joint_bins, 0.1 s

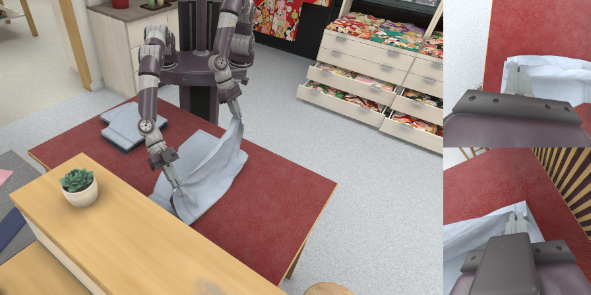R joints 6 60 24 49 82 29 -108, 723 -156 125, 64 41 -65, 54 -84 0, 4. L joints -27 15 28 103 -52 37 -65, 455 106 218, 35 35 -87, 70 -71 -1, 3. Torso joints 747. Base. Camera 1442 -133 907, -75 14 -65, 14 99 5

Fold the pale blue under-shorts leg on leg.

131 129 130 127 127 131 123 15 124 129 132 128 125 127 136 14 128 128 128 128
